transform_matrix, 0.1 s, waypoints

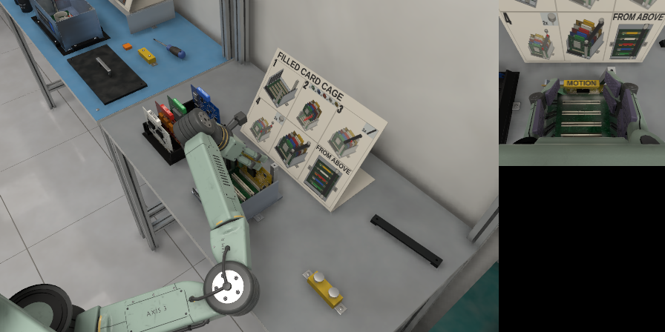R 846 -89 148, 59 -26 -76, -39 -92 1, 75. Base. Camera 174 -461 989, 57 32 -76, 48 -87 0
matrix: 0.705 -0.391 0.592 0.846 -0.296 -0.920 -0.256 -0.089 0.645 0.006 -0.764 0.148; gripper: 0.075
base: 0.000 0.000 0.000

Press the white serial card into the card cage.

matrix: 0.702 -0.392 0.595 0.846 -0.297 -0.920 -0.255 -0.051 0.647 0.002 -0.762 0.188
